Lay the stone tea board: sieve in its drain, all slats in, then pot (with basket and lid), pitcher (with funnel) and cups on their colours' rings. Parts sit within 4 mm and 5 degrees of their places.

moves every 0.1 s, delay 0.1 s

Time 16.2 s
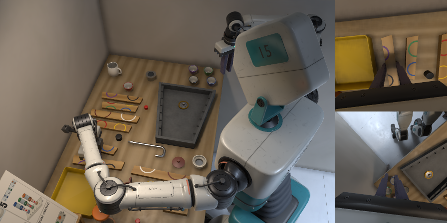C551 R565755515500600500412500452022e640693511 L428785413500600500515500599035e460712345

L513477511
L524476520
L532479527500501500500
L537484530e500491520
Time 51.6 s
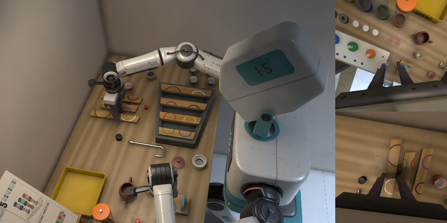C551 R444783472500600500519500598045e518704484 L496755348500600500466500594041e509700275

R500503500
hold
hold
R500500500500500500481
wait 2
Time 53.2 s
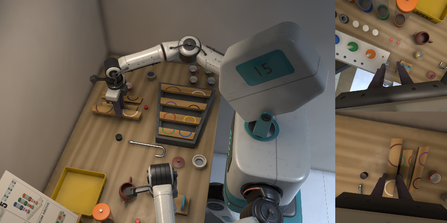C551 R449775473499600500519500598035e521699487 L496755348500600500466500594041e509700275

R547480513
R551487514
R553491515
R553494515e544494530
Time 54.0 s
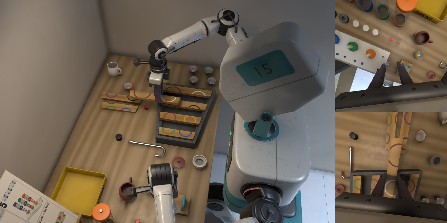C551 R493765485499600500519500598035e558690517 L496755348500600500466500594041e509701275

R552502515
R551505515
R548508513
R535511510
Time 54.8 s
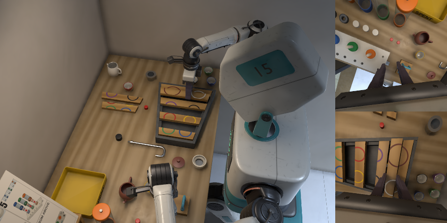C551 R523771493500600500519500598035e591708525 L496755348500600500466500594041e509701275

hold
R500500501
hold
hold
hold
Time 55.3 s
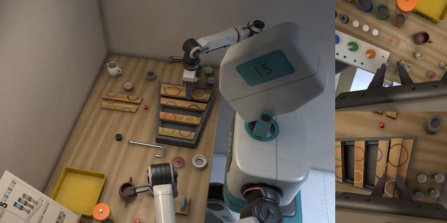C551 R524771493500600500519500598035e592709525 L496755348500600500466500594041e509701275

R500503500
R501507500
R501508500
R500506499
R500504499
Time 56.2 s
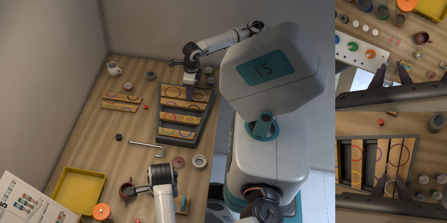C551 R524775493500600500519500598035e592709525 L496755348500600500466500594041e509700275

hold
hold
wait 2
R499494499
R495488499500500500504
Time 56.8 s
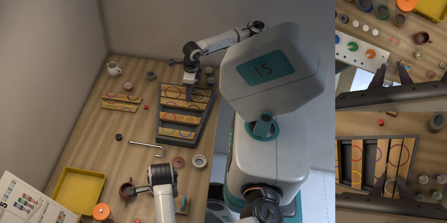C551 R524774493500600500519500598041e592709525 L496755348500600500466500594041e509701275

R482486498
R468488496
R458493495
R454496495
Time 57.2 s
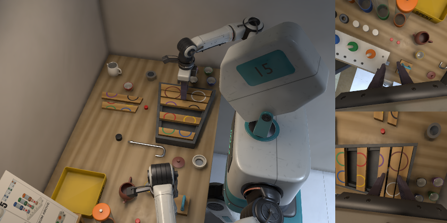C551 R516769492500600500519500598045e584703525 L496755348500600500466500594041e509700275

R452498495500499501500e457478488
R451500494
R451501495
R451502495
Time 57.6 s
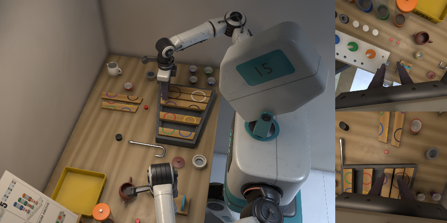C551 R492768490501600500518500598045e559693518 L496755348500600500466500594041e509700275

R451502495500499501500
R452503495
R452504495
R452506496
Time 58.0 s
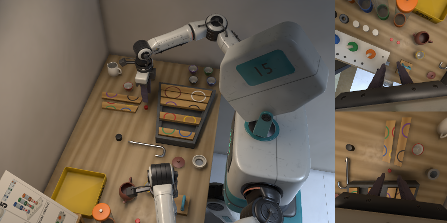C551 R473769488501600500518500598045e544693510 L496755348500600500466500594041e509700275

R454509496501499501500
R458512496
R470513498
R483513500
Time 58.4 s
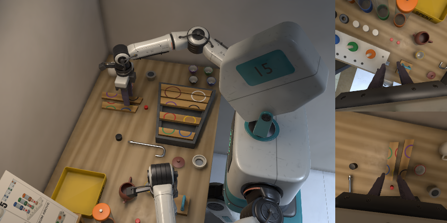C551 R453773486501600500517500599045e527698496 L496755348500600500466500594041e509700275

R492508501
R497503501
hold
R500501501
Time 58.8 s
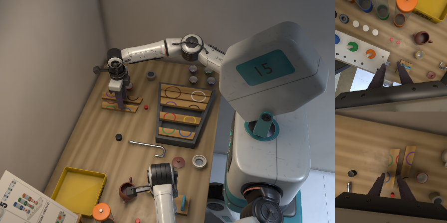C551 R448776485500600500517500599045e523701491 L496755348500600500466500594041e509700275

hold
hold
hold
R501509500
R501518500
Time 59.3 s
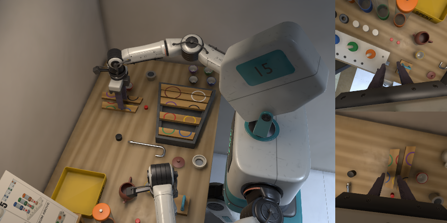C551 R448777486500600500517500599045e523701492 L496755348500600500466500594041e509700275

R500518500
R500513500
R500508500
hold
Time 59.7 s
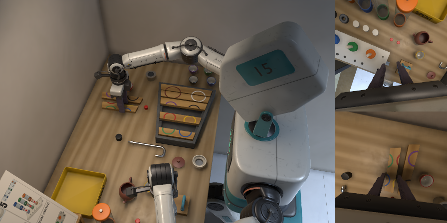C551 R449784485500600500517500599045e523704492 L496755348500600500466500594041e509700275

hold
R500500500500500500480
hold
R500500500
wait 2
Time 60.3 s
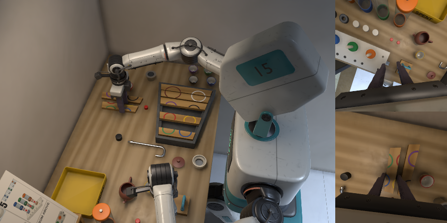C551 R449784486500600500517500599035e523705492 L496755348500600500466500594041e509700275

hold
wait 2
R500492500
R502484499e503488501
R510475495
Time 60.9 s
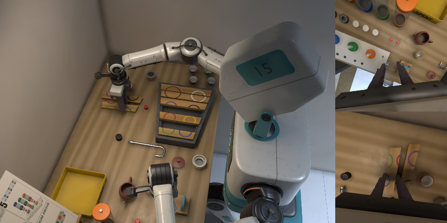C551 R449783486500600501517500599035e523704492 L496755348500600500466500594041e509700275

R519470490
R530472486
R539479481499501499500
R544485479
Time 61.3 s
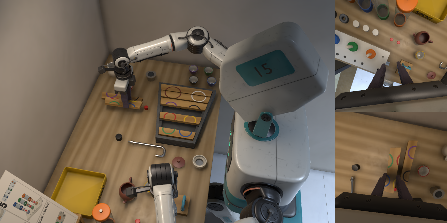C551 R457771482499600501517499599035e530695498 L496755348500600500466500594041e509701275

R545490478
R546493478
R546496477e524491515
R546497477499501499500e522492512
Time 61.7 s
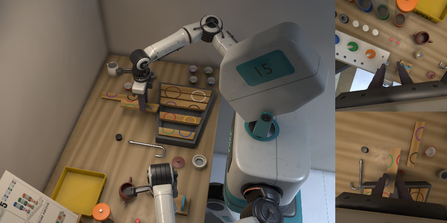C551 R476766472499600501517500598035e542689507 L496755348500600500466500594041e509701275

R546499477e520495511
R546501478e517497509
R546502478
R545504478500501499500
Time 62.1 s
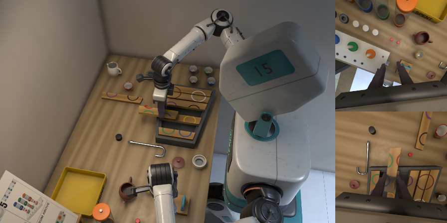C551 R497766462499600500518500598035e551686512 L496755348500600500466500594041e509700275

R541507479
R529511485
R517512491
R508508496
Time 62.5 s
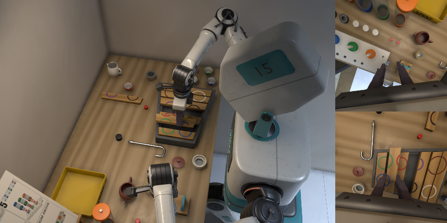C551 R514769453499600501519500598035e555687514 L496755348500600500466500594041e509700275

R503503499
R501501500
hold
hold
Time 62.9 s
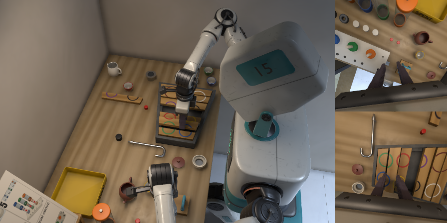C551 R516771452500600500519500598035e555688514 L496755348500600500466500594041e509700275

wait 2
R500504500
R499508499
R499508499500501501500
R499506500
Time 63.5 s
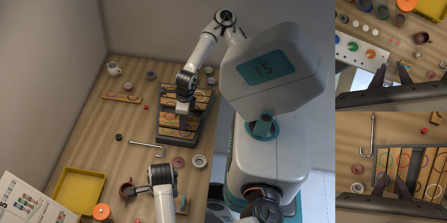C551 R516773452500600500519500598035e554688514 L496755348500600500466500594041e509700275

R500503500
R500501500500500500510
R500500500500500500506
hold
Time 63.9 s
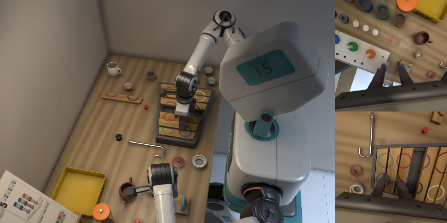C551 R516774452499600500520500598035e554689514 L496755348500600500466500594041e509700275

hold
R500500500
hold
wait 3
R499493501e502494498
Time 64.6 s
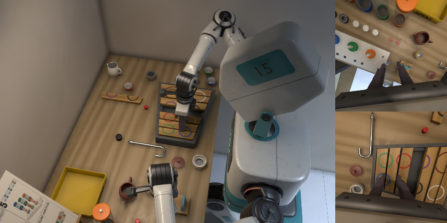C551 R516774452499600500520500598041e554689514 L496755348500600500466500594041e509700275

R495487504500500499504
R483486512
R471488520
R464492526
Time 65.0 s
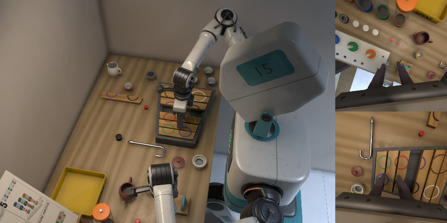C551 R512770454500600500520500598045e555687514 L496755348500600500466500594041e509700275

R459496529
R458499530e491502496
R458500529e488501494
R458501529e485503493
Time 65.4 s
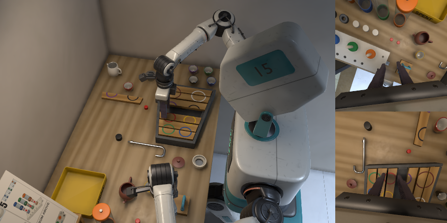C551 R495768467501600499520500598045e552689514 L496755348500600500466500594041e509701275

R457502530e483503491
R457503530
R458503529
R458504529
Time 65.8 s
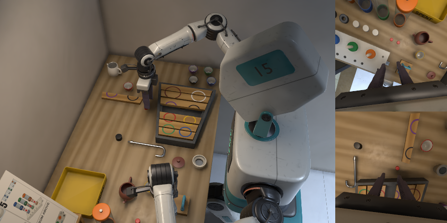C551 R476769480501600499520500598045e544691509 L496755348500600500466500594041e509700275

R457506529
R459510528501499501500
R463512526
R473513519
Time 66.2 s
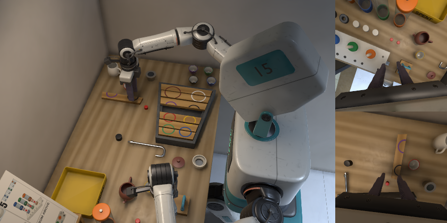C551 R456772495501600499519500598045e529698498 L496755348500600500466500594041e509700275

R483514511
R491510505
R496504502
hold
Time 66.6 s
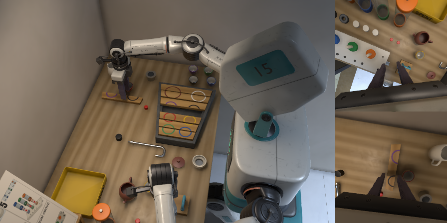C551 R450777499501600500519500598045e524702494 L496755348500600500466500594041e509700275

R499500500
hold
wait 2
R500509500
R501517500
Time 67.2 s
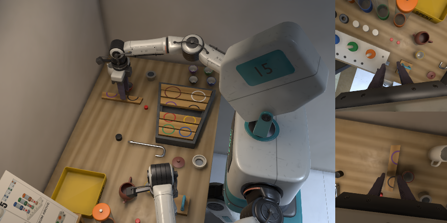C551 R450777499500600500519500598045e524703493 L496755348500600500466500594041e509700275

R501518500
R500513501
R500507500
hold
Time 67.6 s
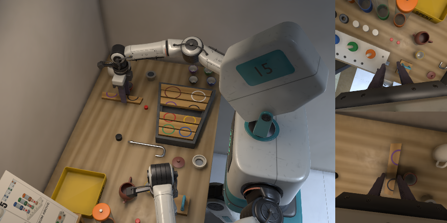C551 R450783500500600500519500598045e524706494 L496755348500600500466500594041e509700275

hold
hold
R500500500500500500481
hold
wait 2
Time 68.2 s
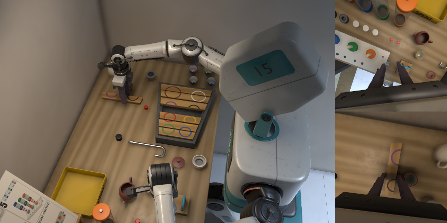C551 R450784499500600500519500598039e524706494 L496755348500600500466500594041e509700275

hold
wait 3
R500492500
R502483499
R511474496
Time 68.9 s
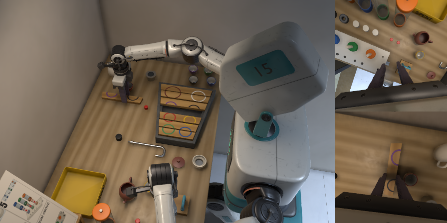C551 R450783500500600500519500598035e524705494 L496755348500600500466500594041e509700275

R522469492
R533472488499500500500e530473526
R541480485
R546487483
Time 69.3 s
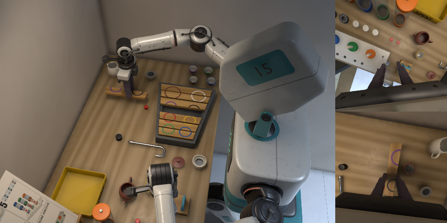C551 R459771496499600501519500598035e534696502 L496755348500600500466500594041e509700275

R547491483
R547493482
R548496482
R548498482
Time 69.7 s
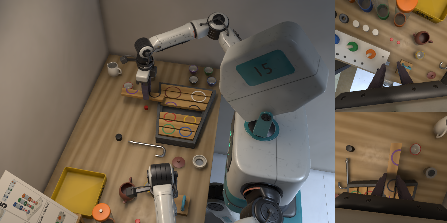C551 R479766488499600500519500598035e550691513 L496755348500600500466500594041e509700275

R547499482e530501513
R547500482e529501511
R548502482
R546505483
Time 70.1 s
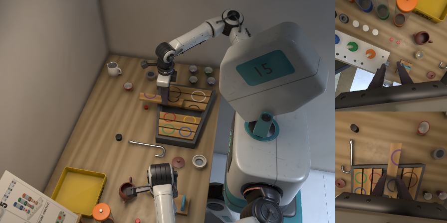C551 R500766480499600500519500598035e564692519 L496755348500600500466500594041e509700275

R542508485
R531510489
R518511493
R508509497
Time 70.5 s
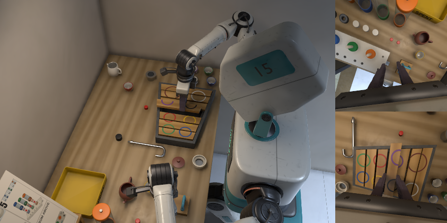C551 R517769474499600500519500598035e574697523 L496755348500600500466500594041e509700275

R503504499
hold
hold
hold
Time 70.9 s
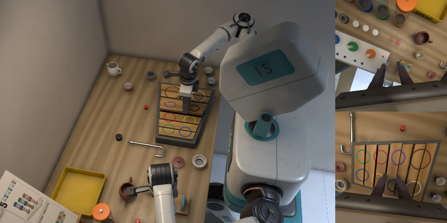C551 R520771473500600500519500598035e575698523 L496755348500600500466500594041e509700275

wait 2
R500503499
R500507499
R500508500
R500506500
R500504500
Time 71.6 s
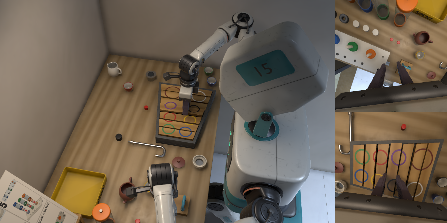C551 R520773473500600500519500598035e575698523 L496755348500600500466500594041e509700275

R500502500500500500510
R500500500500500500506
hold
hold
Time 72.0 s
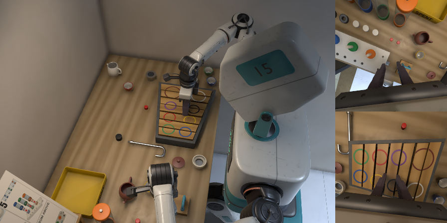C551 R520775472500600500519500598035e574699523 L496755348500600500466500594041e509700275

hold
hold
hold
hold
R499493498500499501500
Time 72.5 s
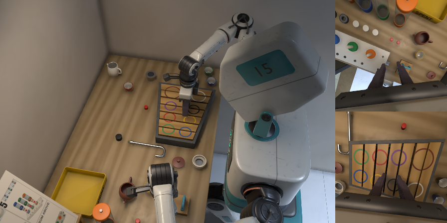C551 R520774472500600500519500598041e574699523 L496755348500600500466500594041e509700275

R497485494500497501540
R489483482500493500540e479480491
R481485469501489499540
R475488460501485500538
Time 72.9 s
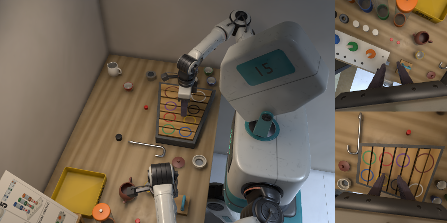C551 R516768467500600500511500599055e571695522 L496755348500600500466500594041e509700275

R473492456500481500500
R472494454499478500500
R472495454499477500500e456487466
R472496454499475500500e459490464
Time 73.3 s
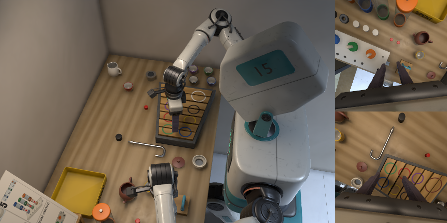C551 R504765447500600501481499598082e548685510 L496755348500600500466500594041e509700275

R472497454499474501500
R472498454499474501500
R472499455500473501500
R471499455500473501500
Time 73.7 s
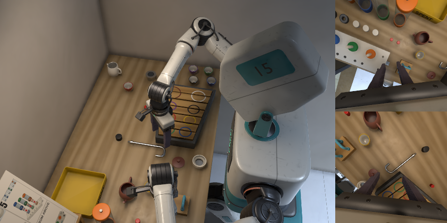C551 R492764427500600500444500583082e530683493 L496755348500600500466500594041e509700275

R471499455499473500500
R471500455499474500500
R471501455500475501500
R471502455500477502500
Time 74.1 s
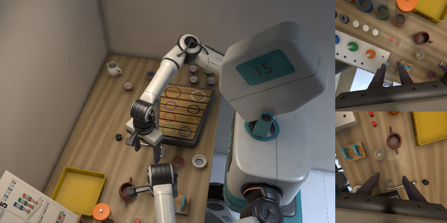C551 R479764406501600500416501554082e518687473 L496755348500600500466500594041e509700275

R471504456500479501500
R472507457499481501500
R474510460499484501500
R480513472500490501500
